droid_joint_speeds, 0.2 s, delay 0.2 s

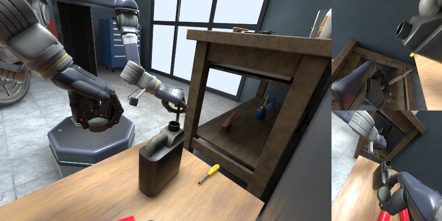R joints 23 66 -27 49 61 -95 -63, 626 -206 248, 0 0 -100, 34 94 0, 36, tips 16 21 124, 23 73 125, 7 72 125, -10 43 56, -22 42 51. L joints -20 39 -16 65 -50 -92 43, 595 130 165, 4 56 -83, -89 -36 -28, 1, tips 17 -34 106, 19 -55 109, 7 -46 63, -10 -42 56, -22 -42 51. Torso joints 262. Camera 966 -333 453, -63 65 -43, 69 72 8

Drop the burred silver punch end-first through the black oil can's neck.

[0.00, 0.00, 0.00, 0.00, 0.00, 0.00, 0.00, 0.78, 0.000, 0.000, 0.000, 0.000, 0.000, 0.000, 0.000, 0.000, 0.000, 0.000, 0.000, 0.000, 0.000, 0.000, 0.000, 0.07, 0.13, -0.33, 0.21, -0.22, 0.13, -1.04, 1.00, 0.000, 0.000, 0.000, 0.000, 0.000, 0.000, 0.000, 0.000, 0.000, 0.000, 0.000, 0.000, 0.000, 0.000, 0.000, 0.000]
